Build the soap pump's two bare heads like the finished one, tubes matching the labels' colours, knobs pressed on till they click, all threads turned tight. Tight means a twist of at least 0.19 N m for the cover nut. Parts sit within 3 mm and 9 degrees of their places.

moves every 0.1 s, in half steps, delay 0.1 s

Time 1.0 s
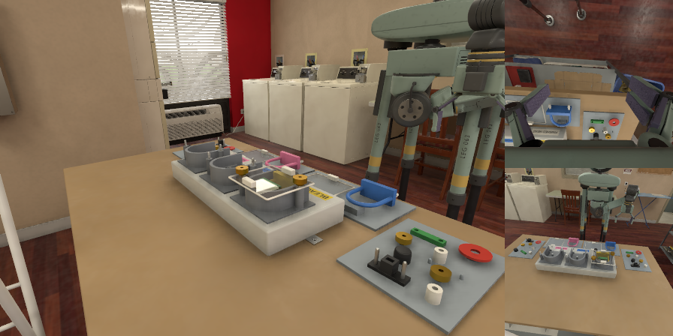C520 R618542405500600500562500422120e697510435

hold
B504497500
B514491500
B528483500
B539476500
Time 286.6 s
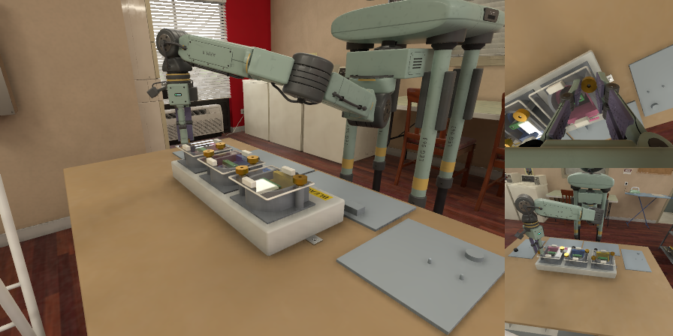C520 R449548451500600500495500600024e530510418

R498500501500536500500
R498500501500536500500
R498500501500542500500
R498500501500568500500
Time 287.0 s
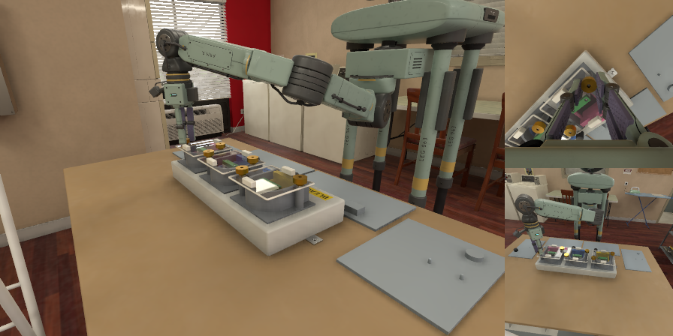C520 R449548451500600500525500597024e530511418

R498500501500594500500
R498500501500606500500e500494502
R498500501500612500500
R498500501500612500500
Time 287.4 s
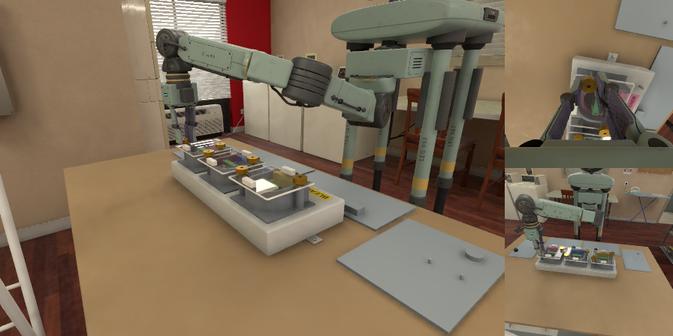C520 R449548451500600500590500544024e530511418

R500500502500612500500
R499500504500608500500e501488504
R499500504500612500500
R500502502500612500500
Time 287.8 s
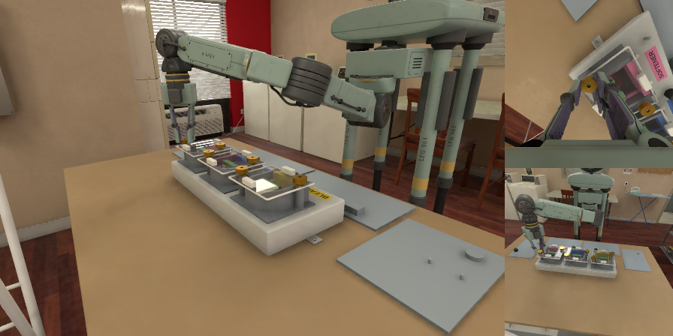C520 R449548451500600500596500473024e530511418

R500500502500610500500
R500502502500610500500e501490502
R500502502500610500500
R500502502500612500500
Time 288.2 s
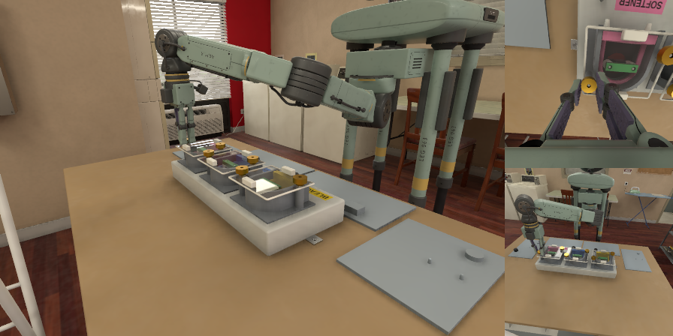C520 R449548451500600500536500407024e530511418

R501502502500608500500
R501502502500588500500
R501502502500562500500
R500500502500536500500
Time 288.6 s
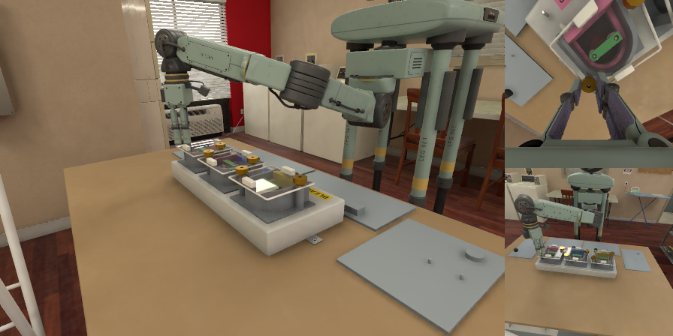C520 R449548451500600500481500402024e529513418

hold
hold
R502500500500478500510
R502500500500452500509
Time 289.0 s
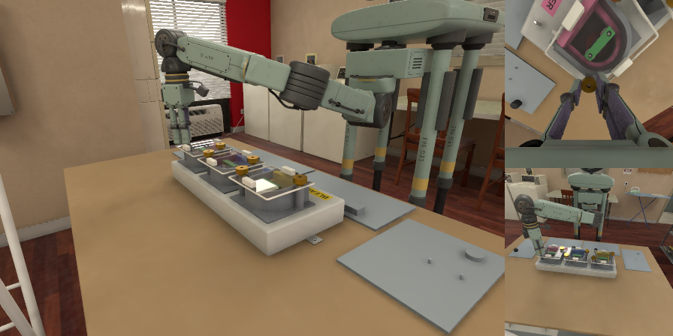C520 R449548451500600500482500402026e529513418

R500500500500426500500
R500500498500404500500
R500500498500396500500
R500500500500394500500
